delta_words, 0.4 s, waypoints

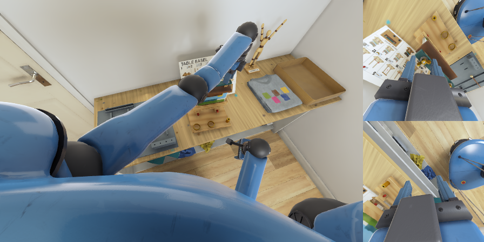R 309 704 205, 8 97 24, -22 25 -94, 66. L 247 501 532, 0 100 1, -64 1 -77, 41. Base. Camera 1558, 0 88 48, 100 0 0

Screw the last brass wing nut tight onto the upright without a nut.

R right 0 L right 0 ccw 51 B500500500
